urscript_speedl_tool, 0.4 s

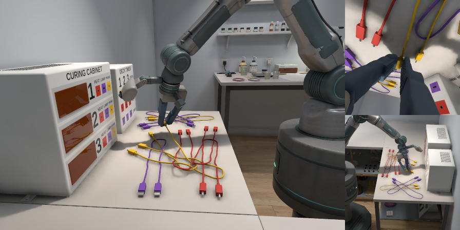R -43 263 766, -21 92 32, -95 -11 -31, 12. Base. Camera 314, -1 30 96, 100 3 0

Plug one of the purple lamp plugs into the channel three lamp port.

speedl(in_tool([-0.066, -0.109, 0.050, 0.23, -0.08, 0.61]), a=5)
rq_move(255)
set_base([0.000, 0.000, 0.000])
